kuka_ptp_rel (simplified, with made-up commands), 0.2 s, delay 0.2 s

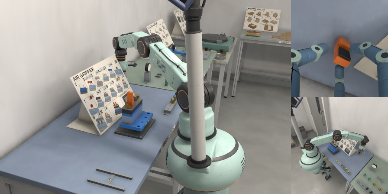R joints 41 59 42 6 73 -134, 507 -446 62, 0 1 -100, -4 100 1, 42, tips 0 -29 146, 25 14 147, -25 14 147. Torso joints 272. Base. Camera -218 1173 768, 30 -86 -41, -94 -34 3

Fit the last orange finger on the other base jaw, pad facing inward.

PTP_REL {A1 -0.01, A2 0.06, A3 -0.04, A4 0.00, A5 -0.02, A6 0.01}
GRIP(31.8)
SET_thumb({thumb_x 0.0, thumb_y 2.5, thumb_z 0.0})
SET_index({index_x -2.0, index_y -1.1, index_z 0.0})
SET_middle({middle_x 2.0, middle_y -1.0, middle_z 0.0})
